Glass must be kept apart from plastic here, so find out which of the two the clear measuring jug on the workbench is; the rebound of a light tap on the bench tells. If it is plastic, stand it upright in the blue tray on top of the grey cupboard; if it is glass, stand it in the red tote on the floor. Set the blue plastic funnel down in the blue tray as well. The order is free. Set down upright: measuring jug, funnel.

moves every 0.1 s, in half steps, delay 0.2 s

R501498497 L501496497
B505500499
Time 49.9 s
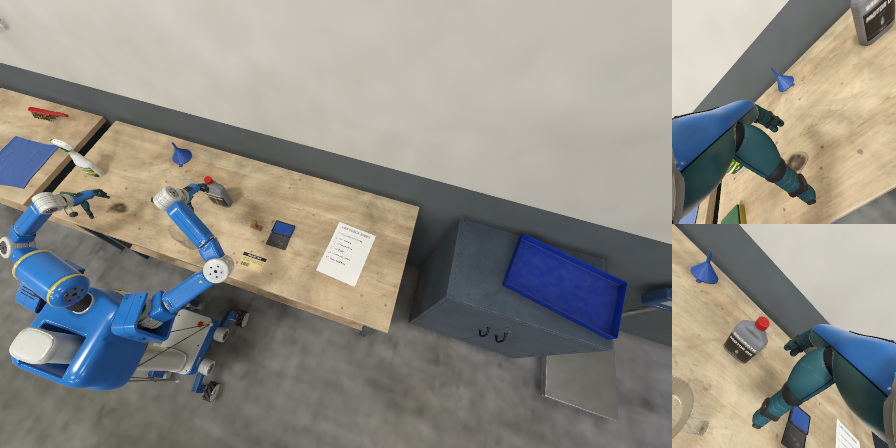C565 R337796415500600500528500596096t515488623i521606624m504606625e378787334 L206822420500600500473500404096t515512623i521394624m504394625e136819366

B519500497
B535499494
B545499492
L507506515 B544499492
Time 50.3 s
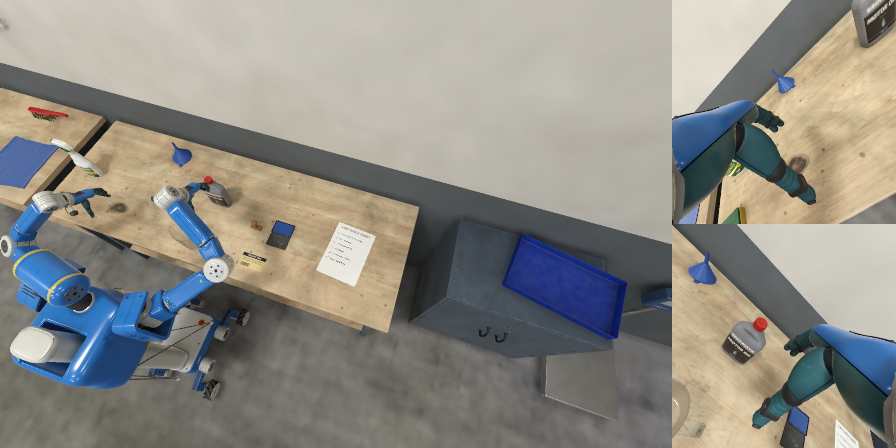C565 R338795417500600501528499596096t515488623i521606624m504606625e379787337 L207821423500600500472501404096t515512623i521394624m504394625e137818369

B537499494
B520500497
hold
R493486478
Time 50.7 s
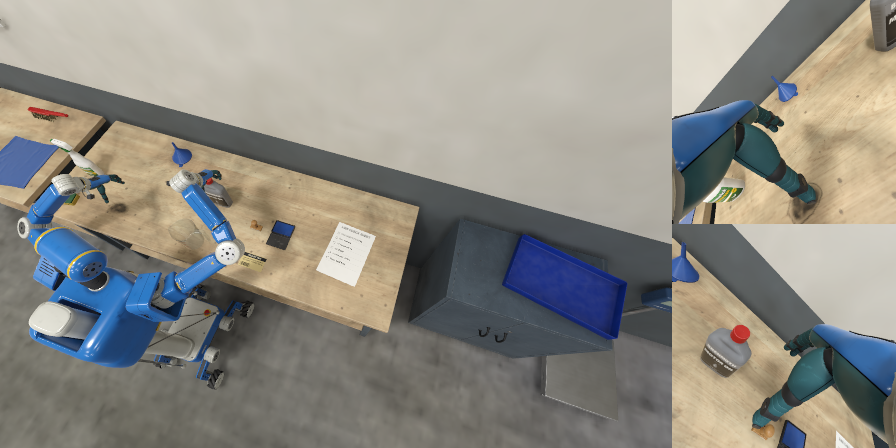C565 R347797435500600499530501595096t515488623i521606624m504606625e385787350 L216823444500600499470499405096t515512623i521394624m504394625e144819387

hold
hold
hold
hold
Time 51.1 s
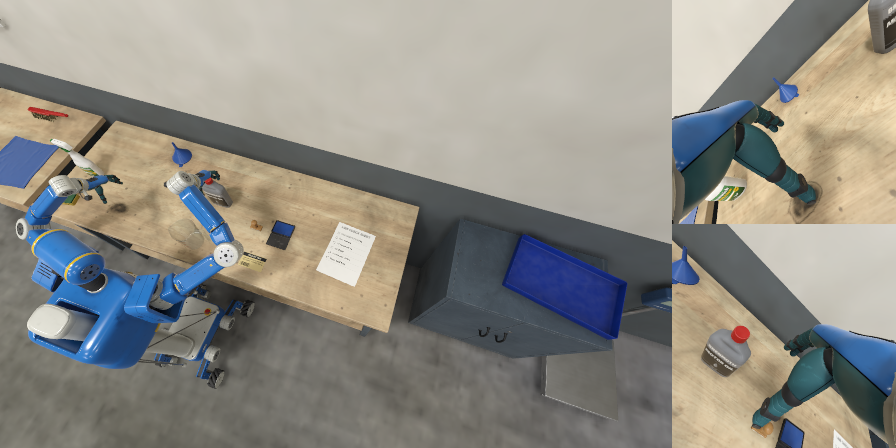C565 R346795432500600500530500595096t515488623i521606624m504606625e385787352 L215821441500600500470500405096t515512623i521394624m504394625e144818389

hold
hold
R491500489498500501500t500509501i500491501m500491500 L509496518502500499500t500491501i500509501m500509500
R481506488496500500500t500512501i500488501m500488500 L521498546504500500500t500489501i500512501m500512500
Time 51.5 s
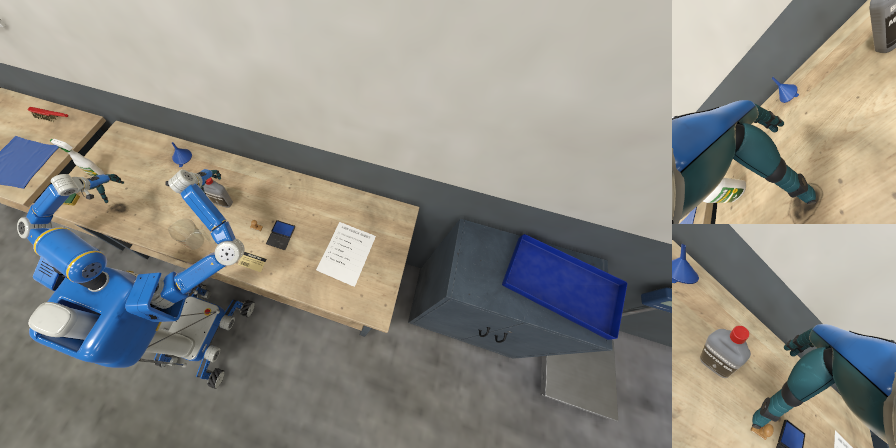C565 R347796433500600500530500595096t515488623i521606624m504606625e385787352 L216822442500600500470500405096t515512623i521394624m504394625e145819389

R470512486492500503500t500513501i500486501m500488500 L534500578508500497500t500487501i500514501m500512500
R465514482492500503500t500512500i500489500m500488500 L541500592510500496500t500488500i500511500m500512500
R456518475490500504500t500512500i500489500m500488500 L545498602511500495500t500488500i500511500m500512500
R450520470490500504500t500512500i500490500m500488500 L546498603512500497500t500488500i500510500m500512500
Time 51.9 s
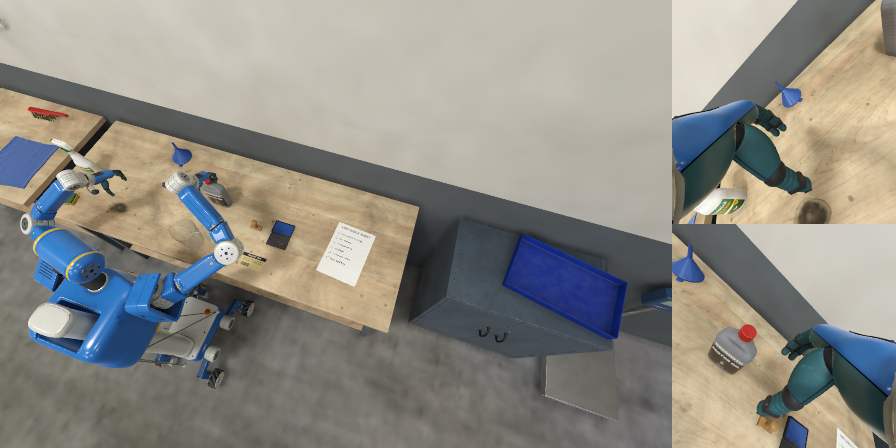C565 R342797431499600497530504595077t515501624i521592626m504594625e385787353 L220822452501600502470503405078t515500624i521408626m504406625e148817393

R447520467490500504500t500512500i500489500m500488500e491488508 L547498605512500497500t500489500i500510500m500511500
R447522467490500504500t500501500i500499500m500499500e492482505 L548498607512500497500t500496500i500501500m500501500
R447522467490500504500t500504500i500497500m500499500 L548498607512500497500t500498500i500504500m500504500
R447526467490500504500i500495500m500495500 L547498605512500497500t500501500i500501500m500501500
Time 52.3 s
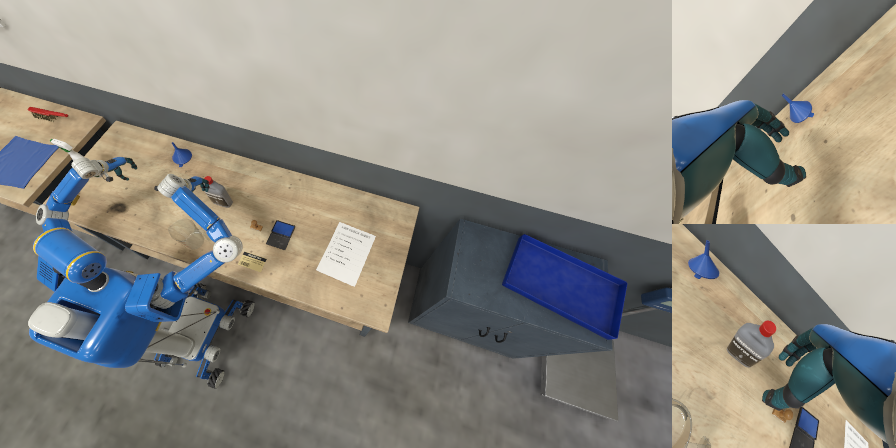C565 R333802426497600490530510595050t515515624i521579626m504579625e383787355 L228822473503600509470509405050t515486624i521421626m504420625e158819405

R448528469490500504500i500495500m500495500e489490512 L547500605511500495500t500496500i500505500m500503500
R449530471490500504500t500504500i500496500m500495500e488484510 L548498607513500494500t500497500i500502500m500502500
R451530471490500504500t500504499i500497499m500499499e489490512 L547498605514500496500t500496500i500504500
R453534470490500504500t500503500i500499500m500498500 L548498607514500496500t500499500i500500499
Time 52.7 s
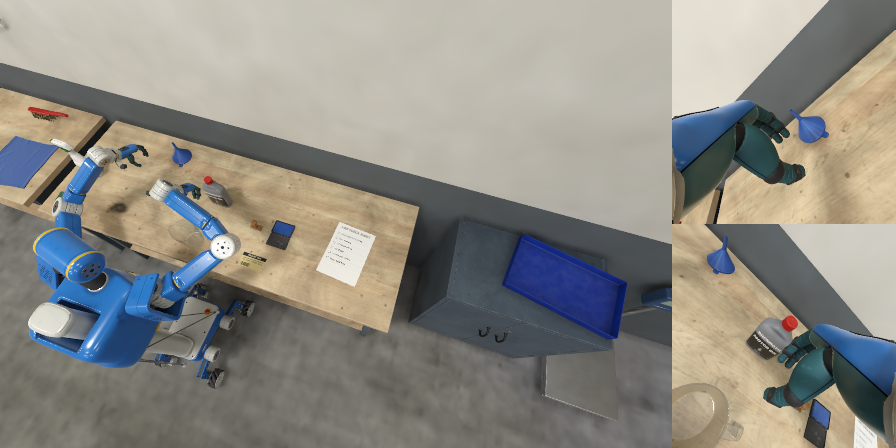C565 R322807420495599484530516594044t515517625i521575626m504576625e381784357 L237823494505599515470515406047t515484625i521423626m504422625e171820414

R458538474490498504500t500503500i500497500m500498500 L548502607512500497500i500499500
R466538479490500504500t500499500i500501500m500501500 L548506607512500497500
R472536482489500505500t500499500m499500500 L544508597512500497500
R476534484490500504500t500499500m500501500 L540508590512498497500
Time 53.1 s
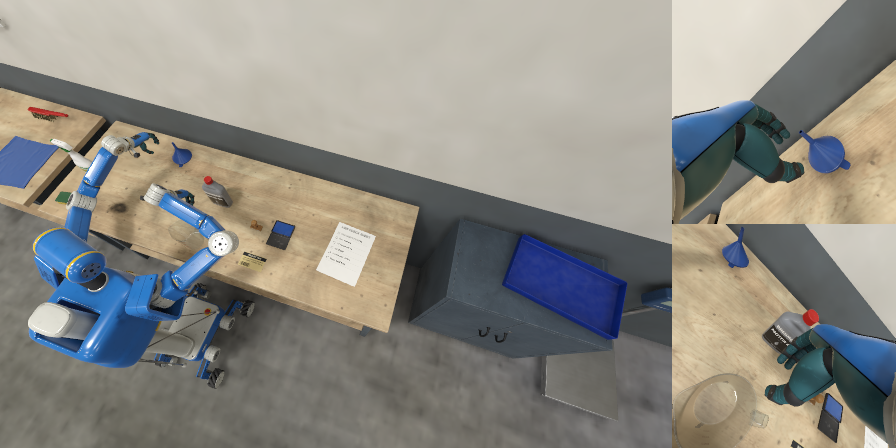C565 R314814415493597478529523593038t515520624i521573626m504574625e379784360 L246823515507597522471523407044t515482625i521424625m504423625e187818422

R480530487492500503500m500499500 L533508576511498495500
R485526491494500501500 L528508560510500496500
R491516494 L517506534506500499500
hold
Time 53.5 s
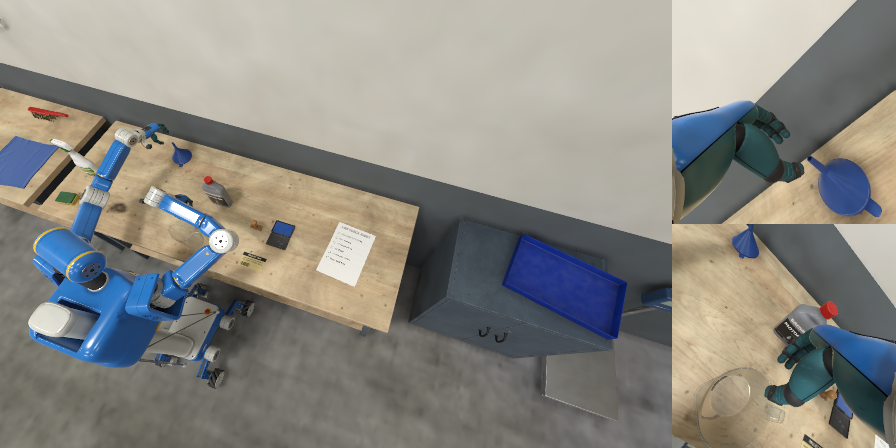C565 R309821412491596472529529591040t515519624i521574625m504574625e378787363 L254825532509596528472529409044t515483625i521423626m504423625e204813426

hold
hold
hold
hold
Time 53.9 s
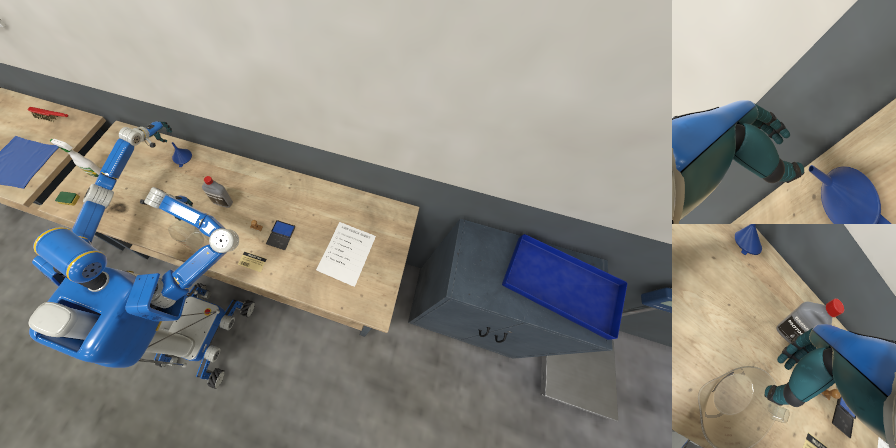C565 R308823412491595471528530591040t515519624i521574625m504574625e377788363 L255826535509595529472531409044t515483625i521423626m504423625e210811426

hold
R501496497 L502494496
hold
hold
hold
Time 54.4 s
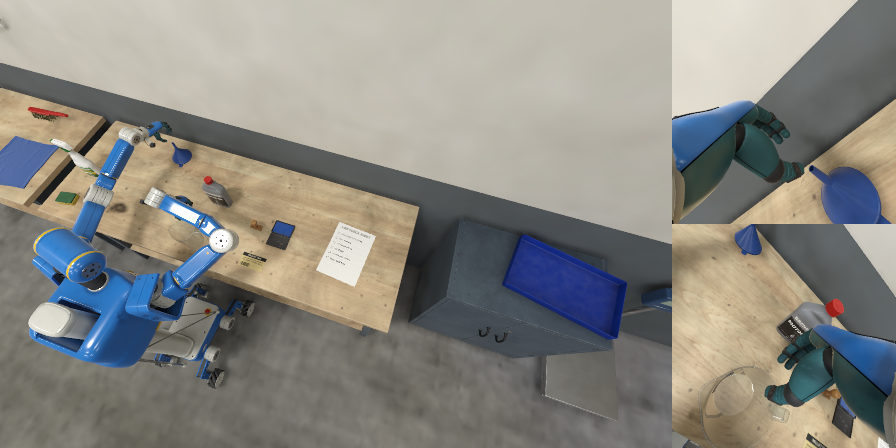C565 R308823412491595471528530591040t515519624i521574625m504574625e377788363 L255826535509595529472531409044t515483625i521423626m504423625e210811426

hold
R497526499t500505500i500495500m500495500 L498520497t500495500i500506500m500505500
R495556503498500501500 L498544497
R495580503m500495500 L497568499i500506500m500505500
R498580501t500504500i500495500m500495500 L498572501t500496500i500506500m500505500
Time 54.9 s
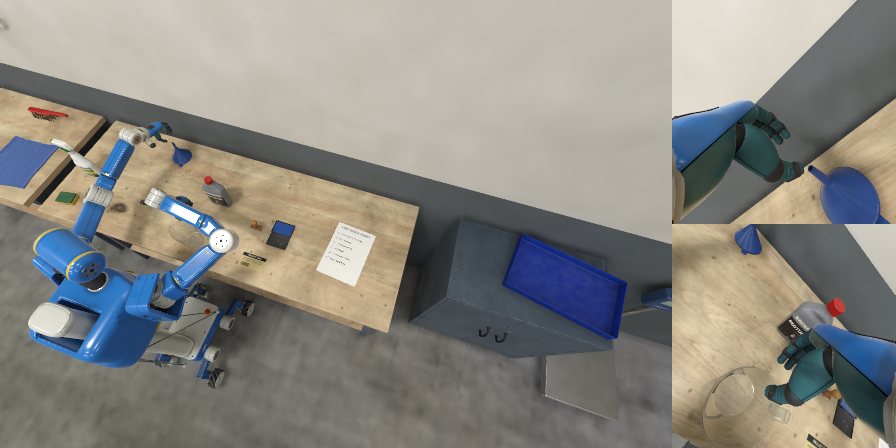C565 R308825412491595471529530591035t515521624i521572625m504572625e377788363 L255828535509595529472531409040t516481625i521426626m504425625e210811426

R499572498t500504500m500495500 L499572498t500496500i500506500m500505500
R500556496t500504500i500496500m500495500 L500562496t499496500i500506500m500505500
R500532496t500504500i500495500m500495500 L500552496t499495500i500507500m500505500
Rt500504500m500495500 L500542496t500495500i500506500m500505500
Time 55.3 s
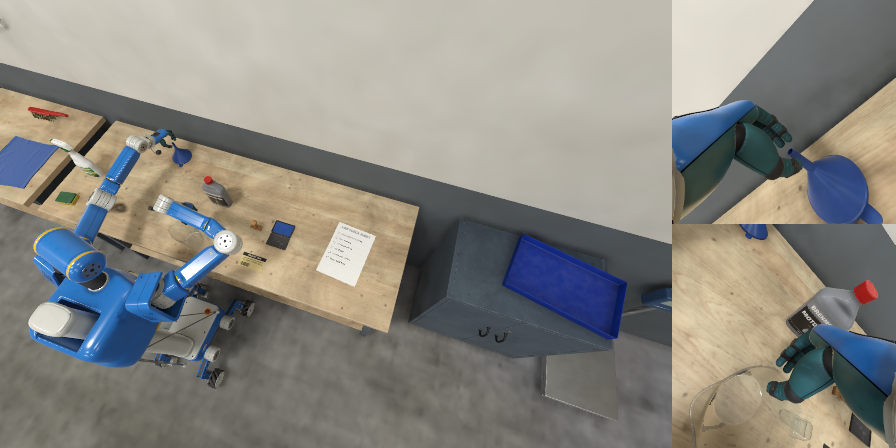C565 R308841413491595470528531591023t515527624i521566625m504565625e379797364 L255843535509595529472531409027t516475625i521434626m504432625e208820425

Rt500504500i500495500m500495500 L501524497t500495500i500507500m500505500
Rt500504500i500495500m500495500 Lt500495500i500507500m500505500
Rt500504500i500495500m500495500 Lt500495500i500507500m500505500
Rt500504500i500495500m500495500 Lt500500499i500502499m500505500
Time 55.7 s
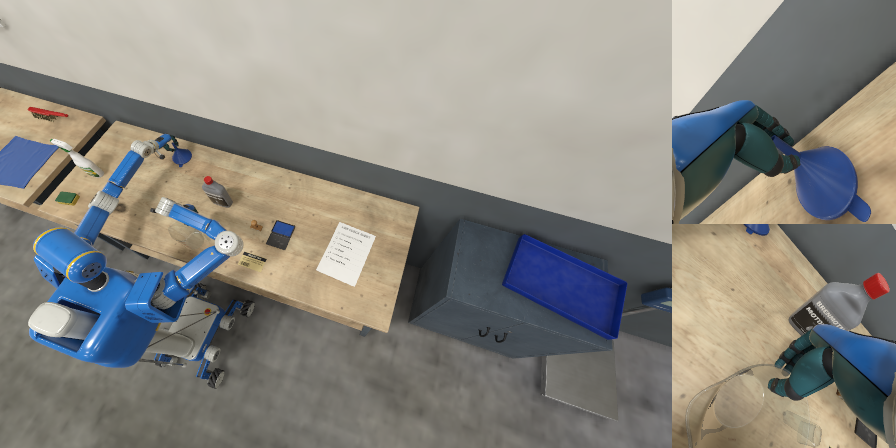C565 R308843413491595470528531591014t516531624i521561625m504560625e379798364 L255849535509595529472531409016t515470625i521441626m504438625e208823425

Rt499504500i500495500m500495500 Lm500505500
Rt499505500i500495500m500495500 Lm500506500
Rt500505500i500494500m500500499 Lt501493499i500506499m500500499
Rt500503500m500501500 L500496496t501488498i499509498m500500499
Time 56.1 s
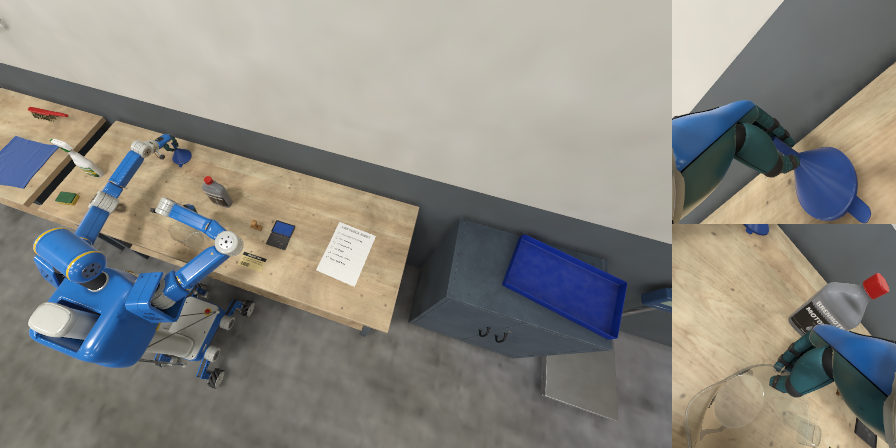C565 R308843413491595470528531591004t515535624i521555626m504554626e379798364 L255849535509595529472531409013t515471624i521443626m504443626e208823425

Rt501504499i500497499m500497499
Rt501508497i499495497m500495499 Lm500502499
Rt501512495i499493496m500494498 Lm500503498
Ri499496497m500497498 Li500508497
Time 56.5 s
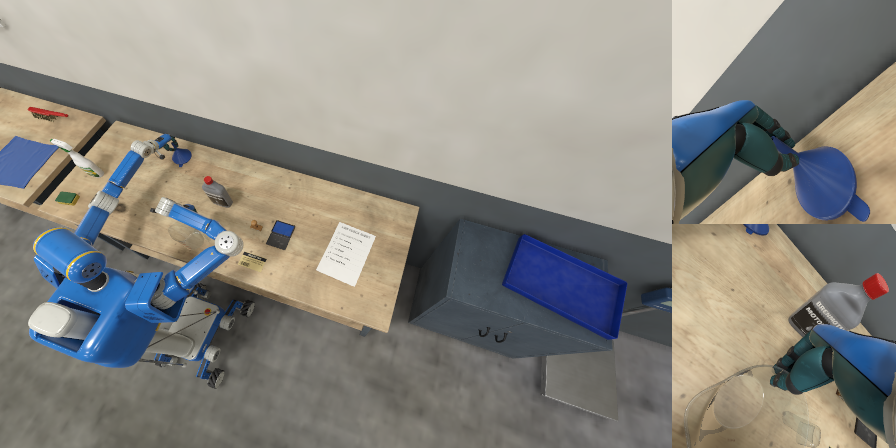C565 R308843413491595470528531591000t515536625i521551626m504552625e379798364 L255849535509595529472531409010t515468624i521444626m504442626e208824425

Rt501516495i500494497m501495498
R499492498 L500484496t501490497i500509497
R499482498t502514496 L500460496
R499470498 L501432497t501489497m500504498
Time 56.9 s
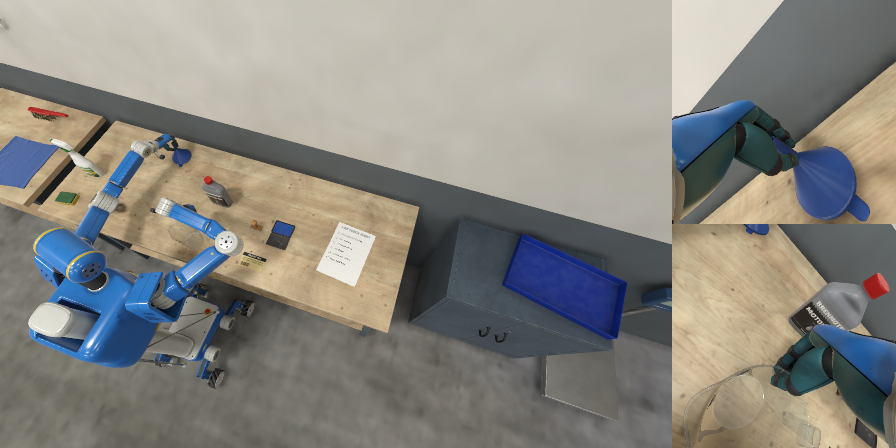C565 R308843413491595470528531591000t515538624i521551625m504552625e379798364 L255849535509595529472531409010t515468624i522445626m504442625e208823425

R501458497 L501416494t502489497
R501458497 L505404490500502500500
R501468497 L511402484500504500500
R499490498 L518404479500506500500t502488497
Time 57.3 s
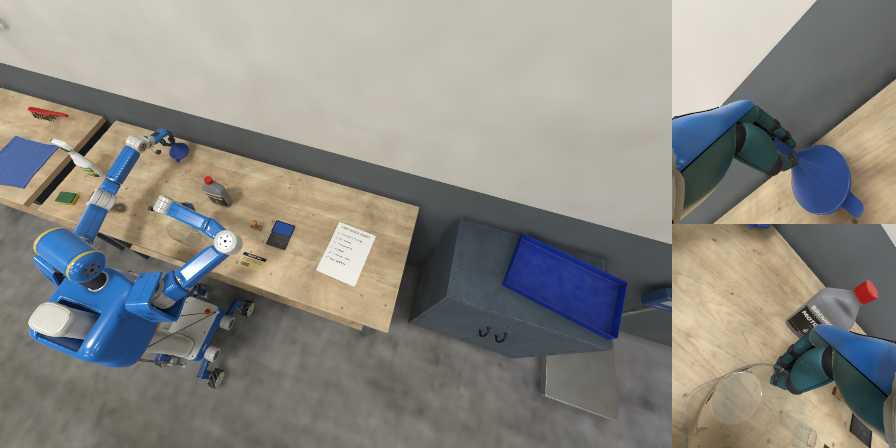C565 R308838413491595471528531591000t516538625i522552626m505552626e379796364 L255837535509595529472531409009t514468624i522446626m504442625e209819426

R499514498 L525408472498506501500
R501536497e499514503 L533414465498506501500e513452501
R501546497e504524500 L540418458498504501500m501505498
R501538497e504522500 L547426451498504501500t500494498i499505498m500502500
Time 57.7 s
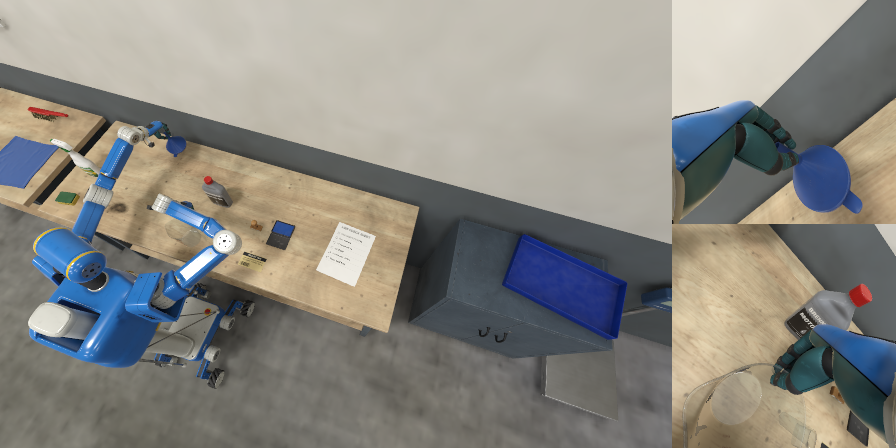C565 R308838413491595470528531591000t516538625i522552626m505552626e378795364 L259820532510595528468530410001t516463623i521450624m504444624e210810426

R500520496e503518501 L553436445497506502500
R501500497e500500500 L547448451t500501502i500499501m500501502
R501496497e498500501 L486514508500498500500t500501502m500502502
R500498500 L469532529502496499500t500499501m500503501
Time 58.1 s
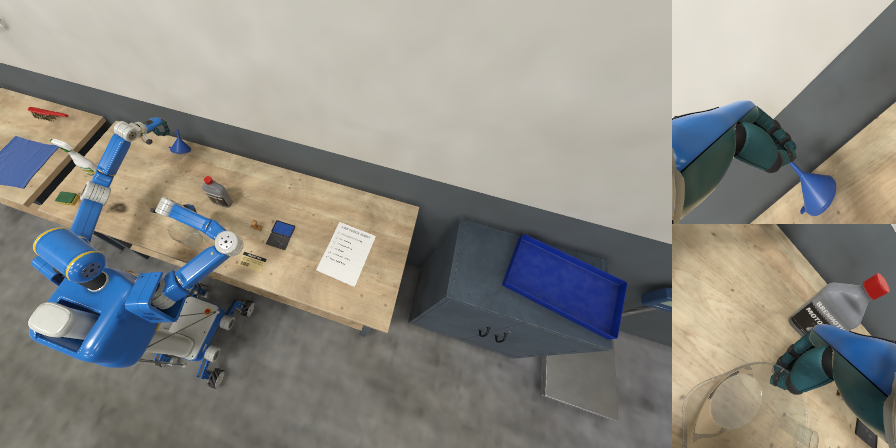C565 R308843413491595471528531591000t516538625i522552625m505551625e379798364 L268807523510596527465529411000t515460622i521451624m504447624e212804426

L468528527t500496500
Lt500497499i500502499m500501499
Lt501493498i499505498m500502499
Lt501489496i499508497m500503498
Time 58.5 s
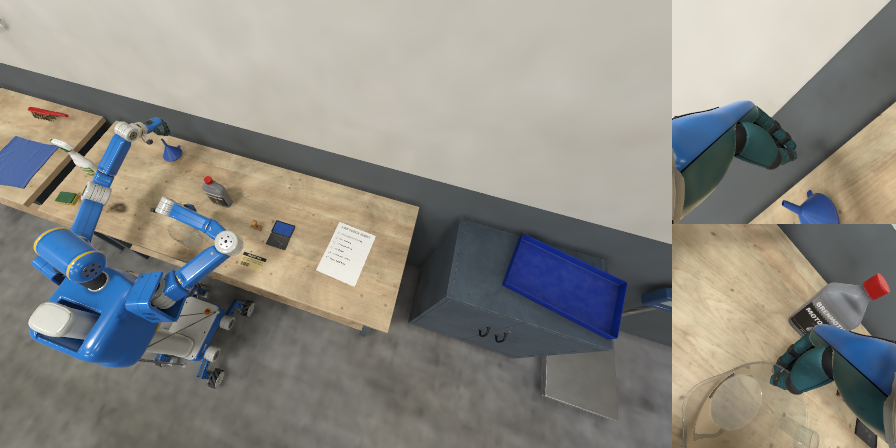C565 R308843413491595470528531591000t516538625i522552625m505551625e379798364 L265810526510596527466529410000t515460624i521449625m504449625e212805426

Lt501495499i499505499m500501500
Lt501498499i500503499
L494502501i500502499m500499500
L476506510500496500500t501505500i500495500m500492501
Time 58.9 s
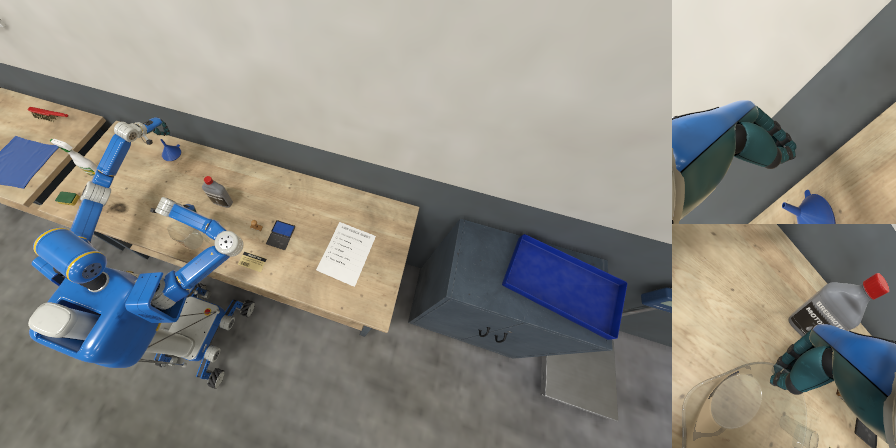C565 R308843413491595470528531591000t516538625i522552625m505551625e379798364 L265810525510596527466529410000t514458624i521449626m504450625e211805426

L450514522502494499500t500516501i501484502m500484502
R499498498 L424526536502490499500t500523501i501477501m500475501
L408538546502488499500i500481500m500481500
L407544547502486499500i499487499m500488499
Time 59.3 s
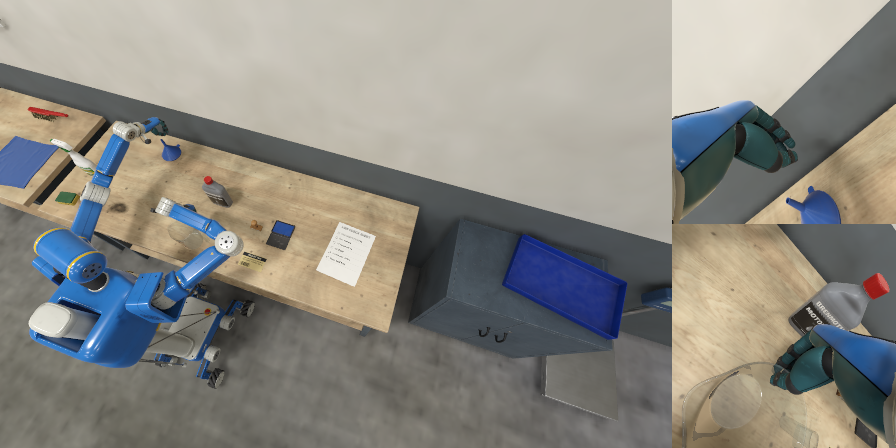C565 R308843413491595470528531591000t516538625i522552625m505551625e379798364 L259812528509596528469530410012t515468624i522440626m504439626e210805426

L415548541502486499500i499494499
L432548531503488501500
L452544521503490501500
L475528509
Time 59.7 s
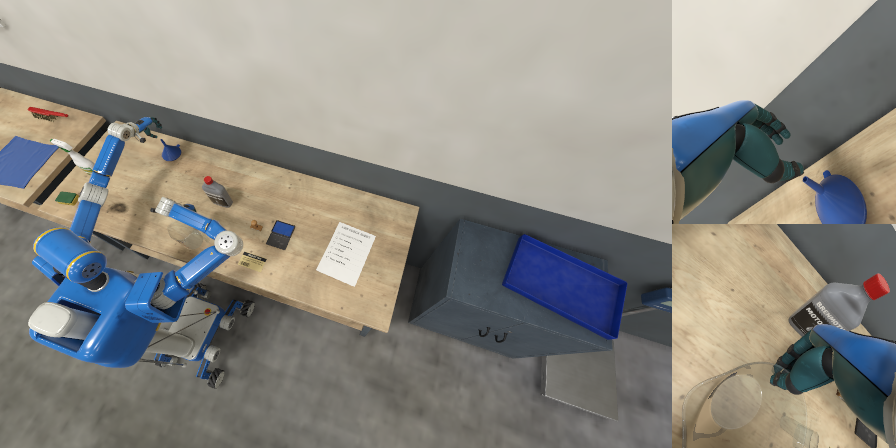C565 R308843413491595470528531591000t516538625i522552625m505551625e379798364 L241822538507595530478530407044t515482625i521424625m504423625e206808426

L489510502
hold
hold
hold
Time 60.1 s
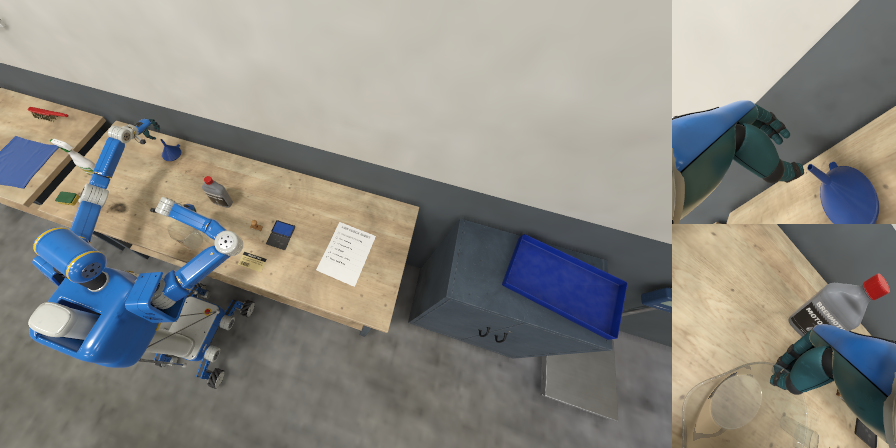C565 R308843413491595470528531591000t516538625i522552625m505551625e379798364 L238826540506595530480531407044t515483625i521423625m504423625e205809426

hold
hold
L501496494
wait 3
L498530501t500493500i500505500m500505500
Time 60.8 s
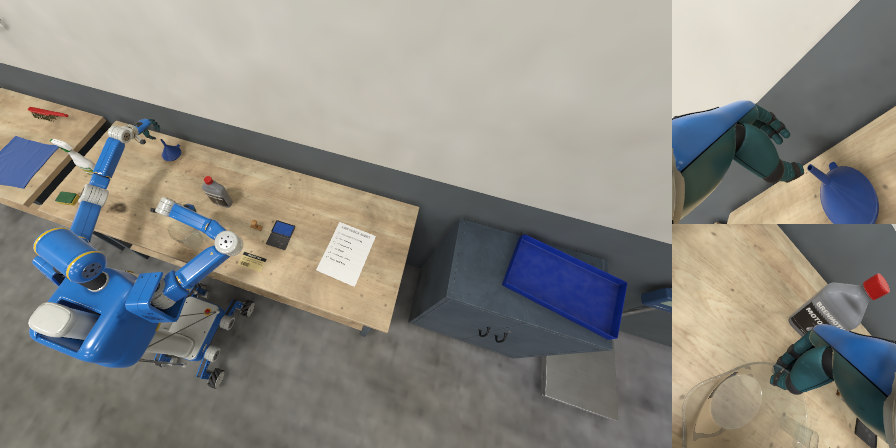C565 R308843413491595470528531591000t516538625i522552625m505551625e379798364 L238826540506595531480531407044t515483625i521423625m504423625e205810426

L498564504
L498590504t500493500i500505500m500505500
Rt500514495 L499590503t500494500i500505500m500505500
L499580498t500495500i500505500m500505500
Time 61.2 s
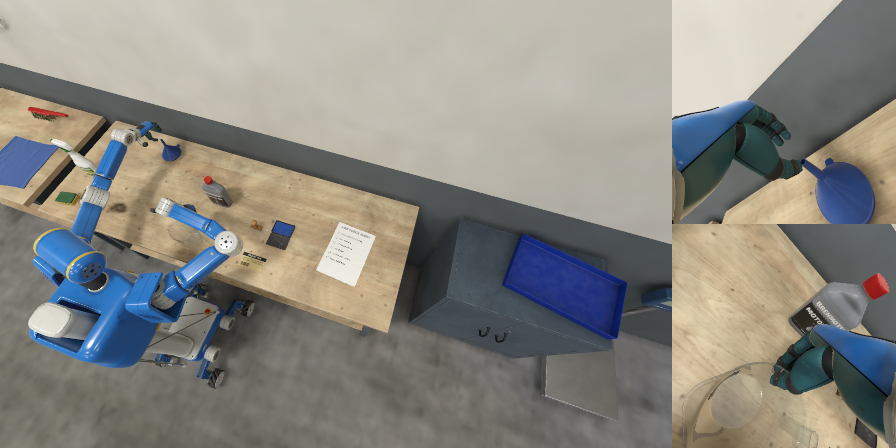C565 R308843413491595470528531591000t516538625i522552625m505551625e379798364 L238834540506595530480531407034t515477625i521428625m504428625e205812426

L500564496t500495500i500505500m500505500
L500534496t500495500i500505500m500505500
Lt500495500i500505500m500505500
Lt500495500i500505500m500505500
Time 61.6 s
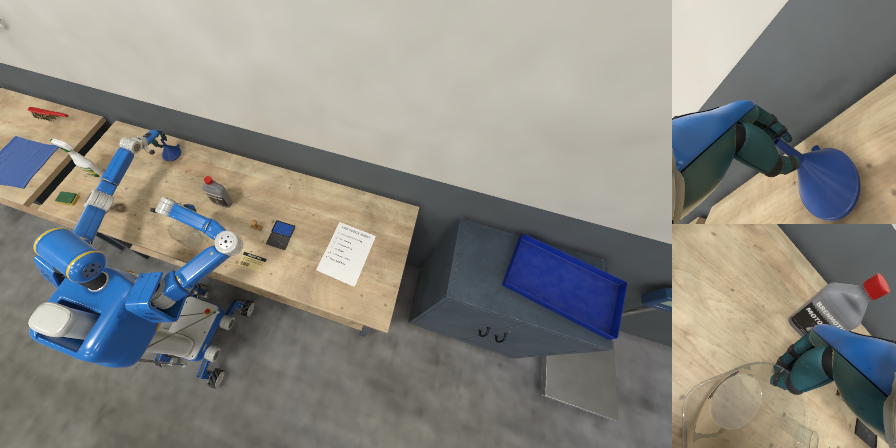C565 R308843413491595470528531591000t515538625i522552625m505551625e379798364 L237849541506595530480531407021t515471625i521434625m504434625e205821425

Lt500495500i500505500m500505500
Lt500495500i500505500m500505500
Lt500500499i500501500m500505500
Lt500496498i500503499m500501499
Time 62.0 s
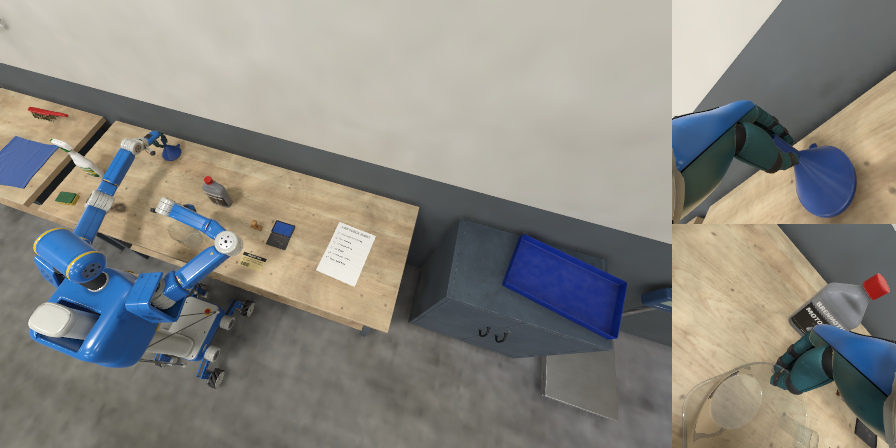C565 R308843413491595470528531591000t515538625i522552625m505551625e379798364 L237849541506595531480531407013t515467625i521438626m504439625e205821425

Lt501491497i500506498m500501499
Lt501486496i499507497m501502498
hold
Lt501489497i499507498
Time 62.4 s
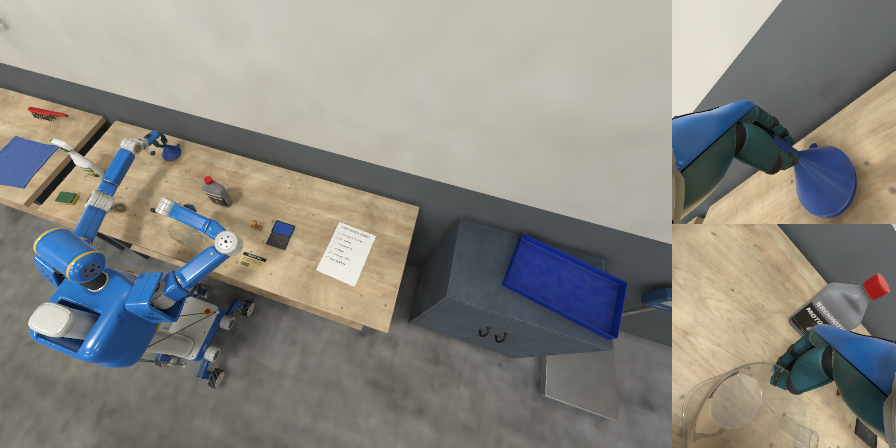C565 R308843413491595470528531591000t515538625i522552625m505551625e379798364 L237849541506595530480531407011t515466624i522439626m504440625e205821425

hold
Li500508498m500504499
Lm500504498
Lt501489496
R501492497 L501484497i499509497
R501482497 L501460497t501488496
R499468498 L501430494
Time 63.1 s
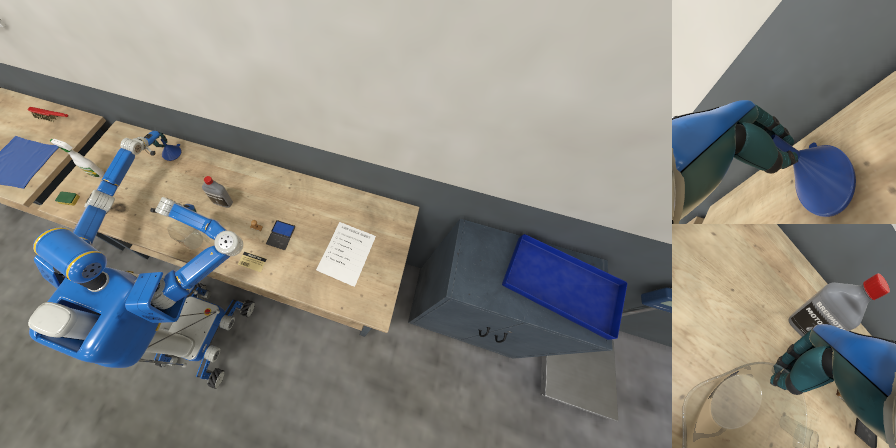C565 R308843413491595470528531591000t515538625i522552625m505551625e379798364 L237849541506595530480531407010t515465624i522439626m504440625e205821425

R499456498 L502408492
R500458496 L507398489500502500500
R501468497 L514396484497504499500
R501492497 L526402477497506499500
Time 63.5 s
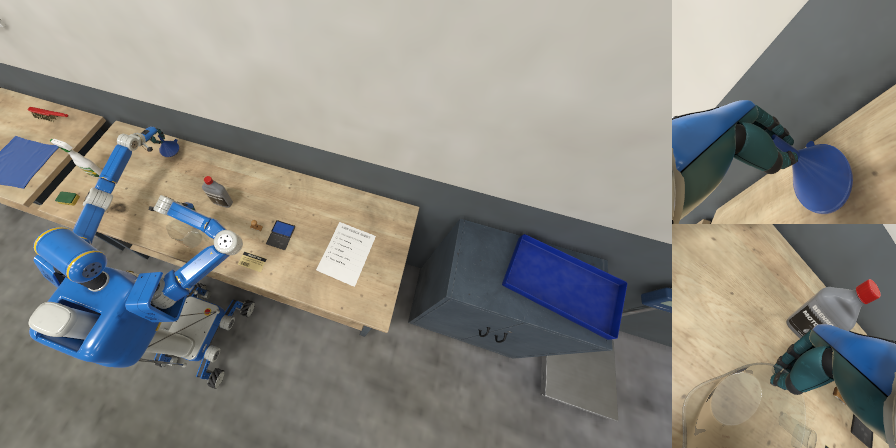C565 R308838413491595470528531591000t515538625i522552625m505551625e378795364 L238837541506595530480531407010t515465624i521440625m504440625e205814426

R501516497 L536406468498508501500
R501536497 L547416461498508501500e506464499
R501544497 L552424455498508501500e503470498
R501538497 L560432448498508501500
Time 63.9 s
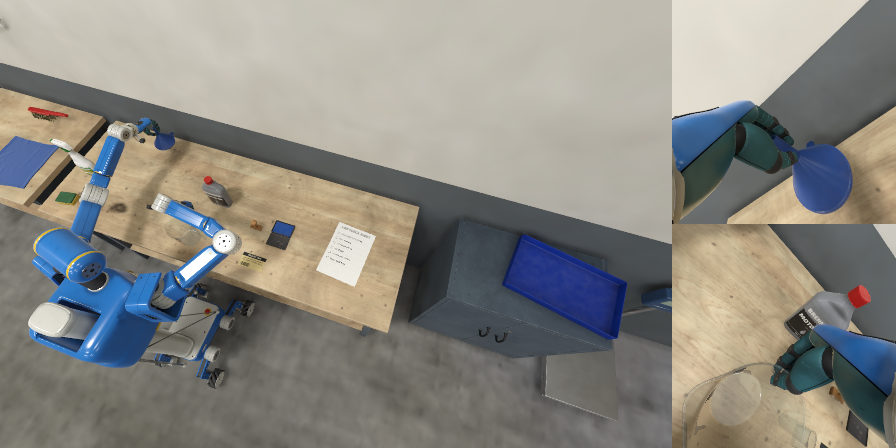C565 R308837413491595471528531591000t515538625i522552625m505551625e378795364 L242821538508595529477530408010t515465624i521440625m504440625e207807426

L565442442498508501500
R501494497 L572452441496508500500
R501476497 L573456440496508500500
R504452500 L573460443497508502500
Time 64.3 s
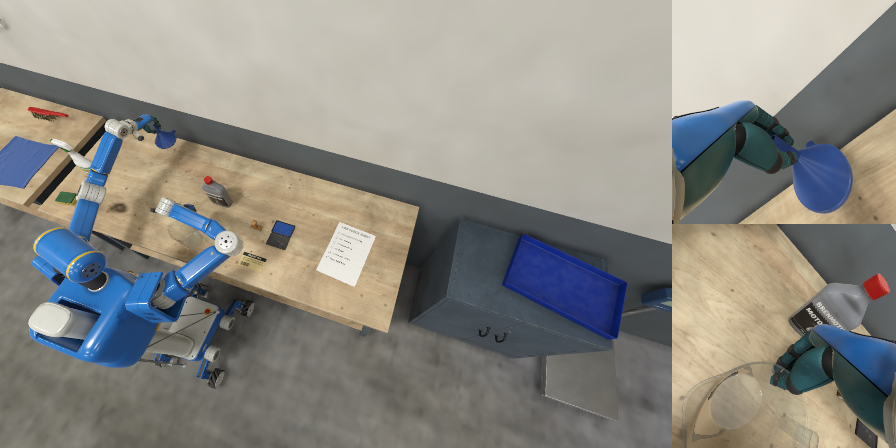C565 R308843413491595471528531591000t515538625i522552625m505551625e379798364 L253808529508596528472529409010t515465624i521440625m504440625e207803426

R508428502 L572458441498506501500
R520414506 L572456438498508501500
R541408517 L572456438497508499500
R566412530 L572458438497508499500
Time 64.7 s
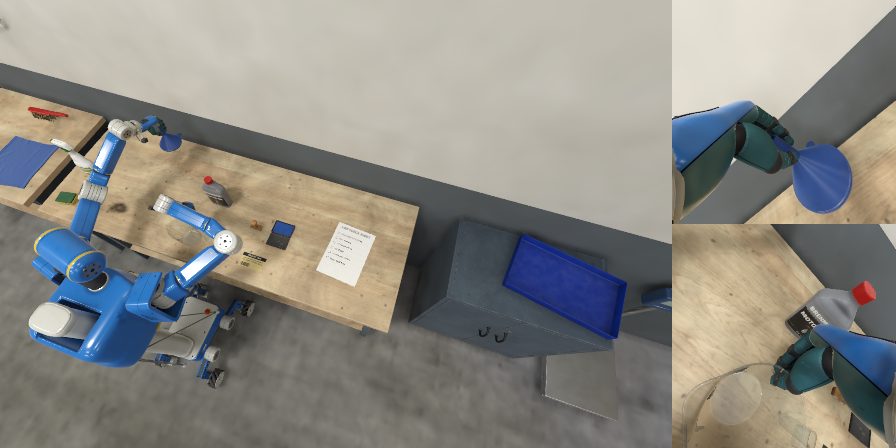C565 R308837413491595470528531591000t515538625i522552625m505551625e379795364 L267801518509596525467527409010t515465624i521440625m504440625e210802426

R584426537498500501500 L575458439497508499500t502488497
R595442542 L574460442498508501500
R600452543 L574458442498508501500
R601458545 L567460444498506501500
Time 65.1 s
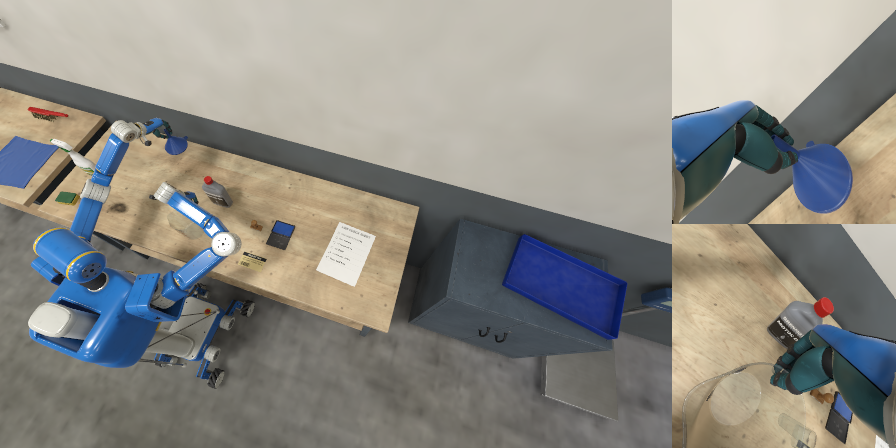C565 R319821418491595470528531591000t515538625i522552625m505551625e380789360 L281793507510597523463525411010t515465624i521440625m504440625e216799426

R601462545497500499500 L560464448498508501500e537468491
R597464545 L551468456497508499500
R589466544 L540472463497506499500
R577470537 L528480473
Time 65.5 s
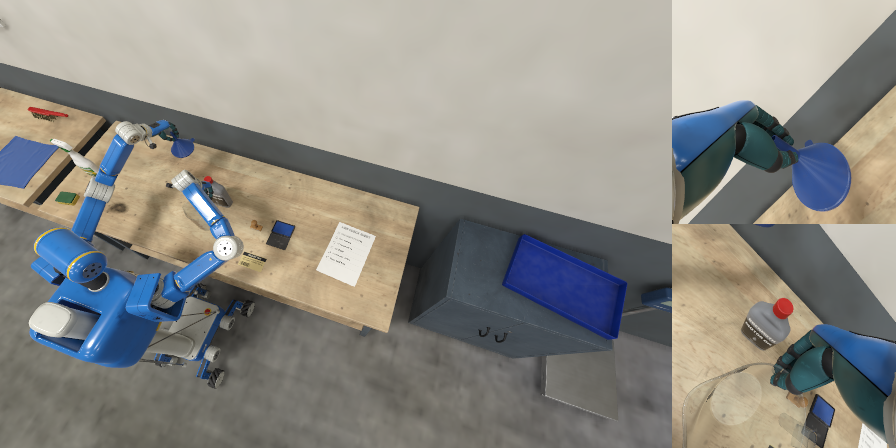C565 R339813427490595469528532590000t515538625i522552625m505551625e383787356 L294786497510597522458524413010t515465625i521440625m504440625e224793425

R566474530 L514488482500502500500
R545482519
R520488509500500500500i499493498 L496496498
hold
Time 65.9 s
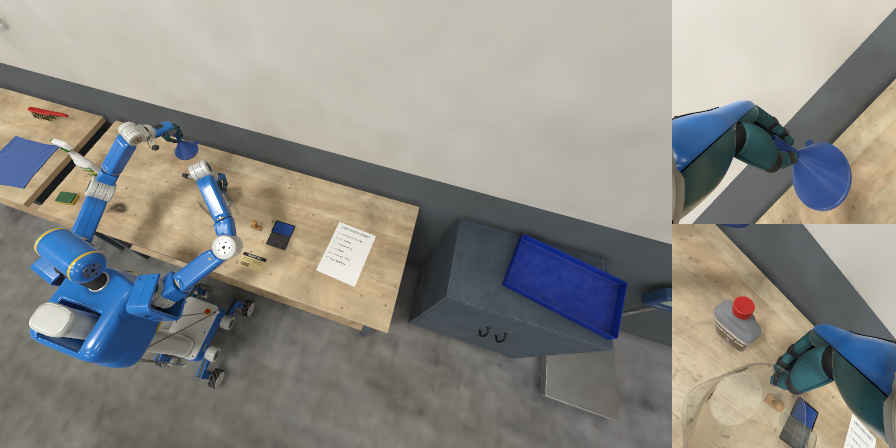C565 R355808435490594468528533590000t515538625i522552625m505551625e382786357 L301783492511597520456523413010t515465625i521440625m504440625e228790423

hold
R496496498
hold
hold
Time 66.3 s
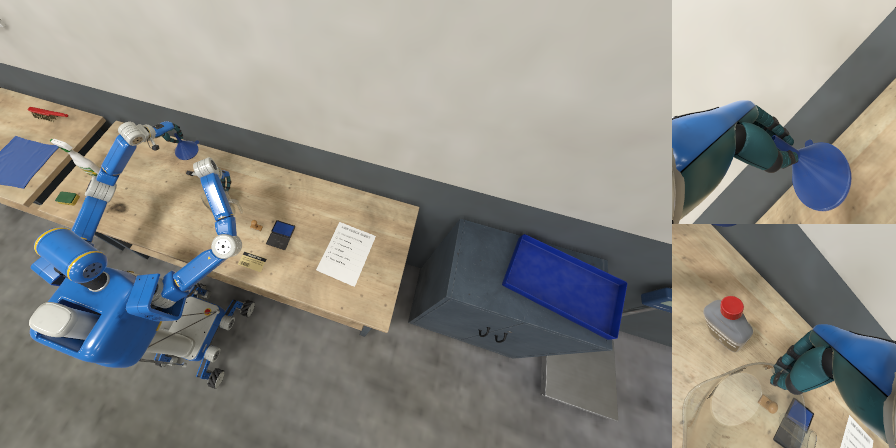C565 R358807437490594468528533590000t515538625i521552626m505552626e381786357 L301783492511597520455523414010t515465625i521440625m504440625e228790423

R494496499 L494496499
L492496498
hold
L493498497
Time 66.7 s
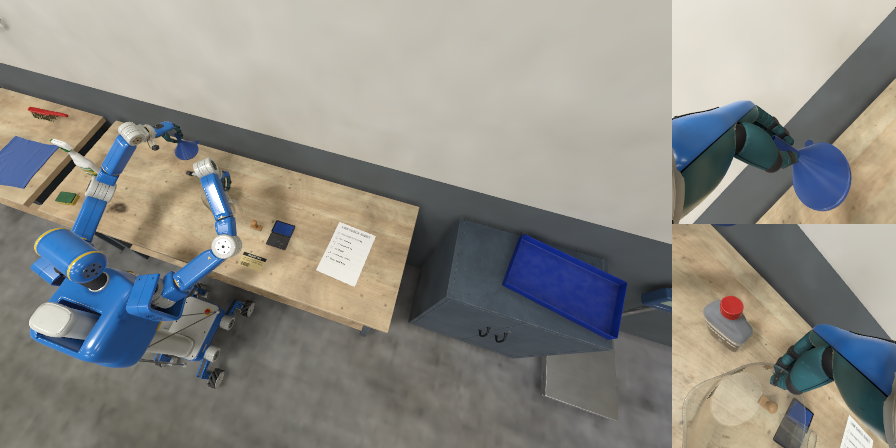C565 R358807437490594469528533590000t515538625i521552626m505552626e381786357 L301783492511597520455523414010t515465625i521440625m504440625e228790423

hold
hold
hold
B500498500
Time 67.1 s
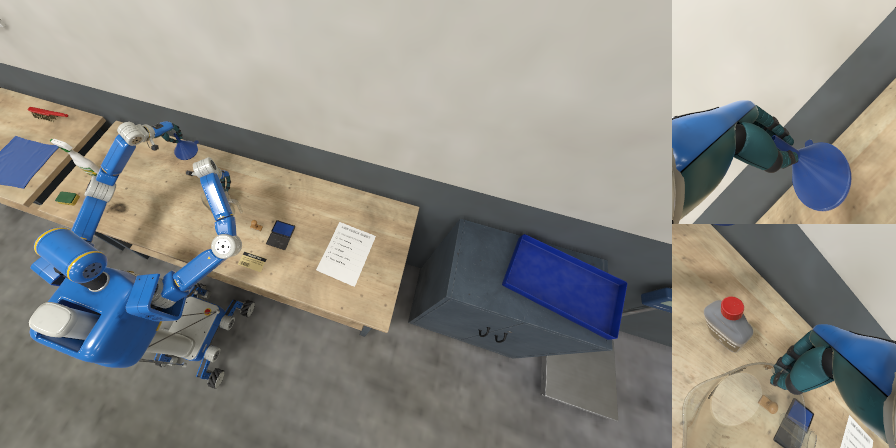C565 R357807437490594469528533590000t515538625i521552626m505552626e381786357 L300783492511597520455523414010t515465625i521440625m504440625e227790424

B499495500
B499491500
B498487500
B497483500
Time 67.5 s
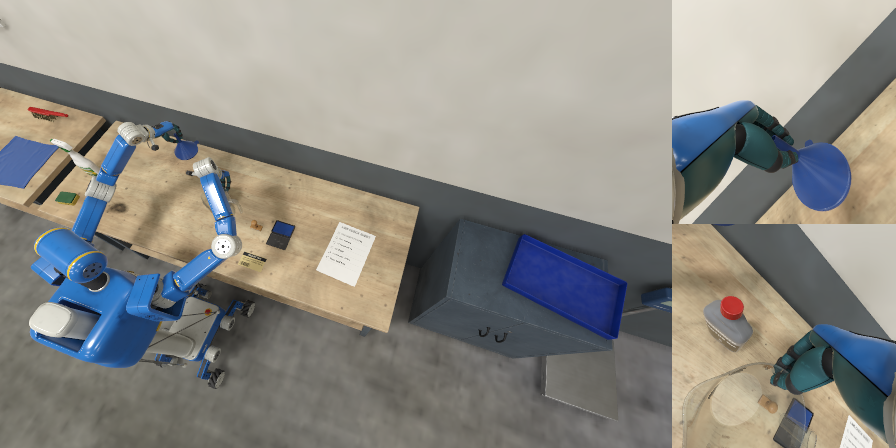C565 R358807436490594468528533590000t515538625i521552626m505551626e383786356 L301783491511597520455523414010t515465625i521440625m504440625e229790423

B497479500
R503496493 B496475500
B496471500
B495468500
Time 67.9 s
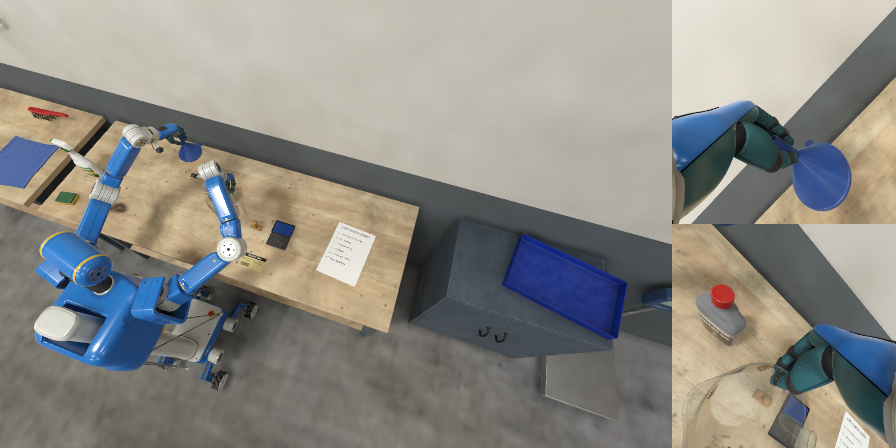C565 R366807432490594468528533590000t515538625i521552626m505551626e390786353 L309783488511597520455523414010t515465625i521440625m504440625e237790419

B495464500
B494461500
B494457500
B493453500
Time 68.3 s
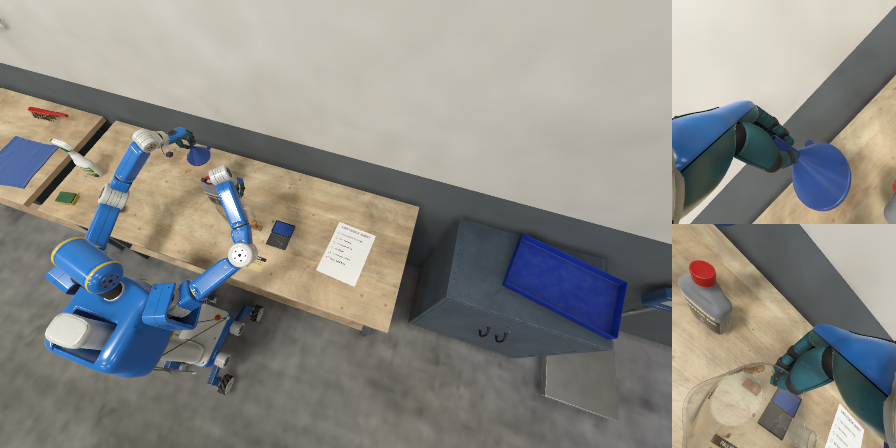C565 R377807427490594468528533590000t515538625i521552626m505551626e400786348 L320783482511597520455523414010t515465625i521440625m504440625e246790415

B493451500
L504496495 B492448500
B492444500
B491441500
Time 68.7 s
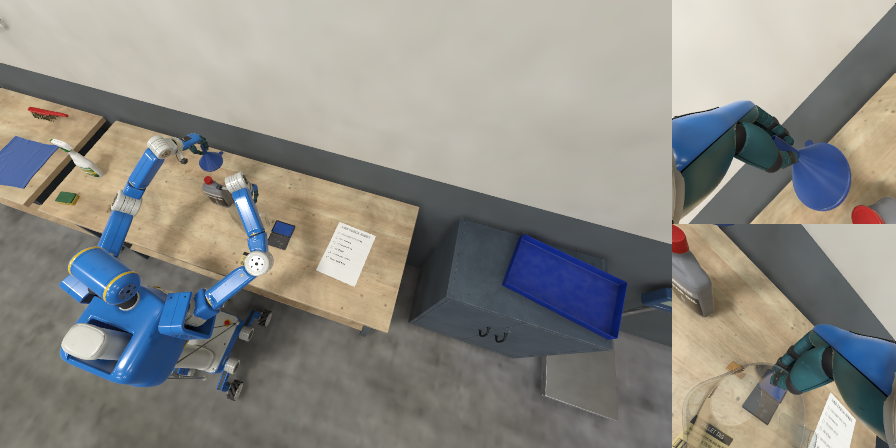C565 R394807419490594468528533590000t515538625i521552626m505551626e416786340 L338783474511597520455523414010t515465625i521440625m504440625e263790407

B491439500
Lt502488496m500503500 B490436500
B490434500
B490432500
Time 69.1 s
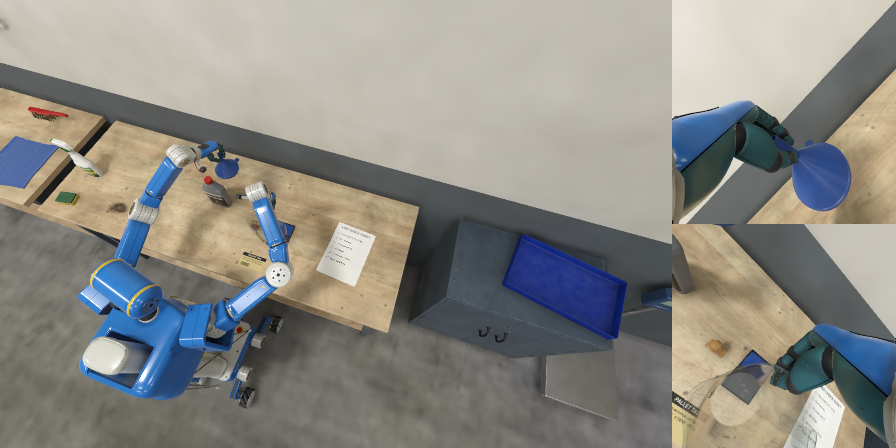C565 R416807408490594468528533590000t515538625i521552626m505551626e438786330 L359783463511597520455523414010t515465625i521440625m504440625e284790396

B490430500
B489428500
B489427499
B489424499
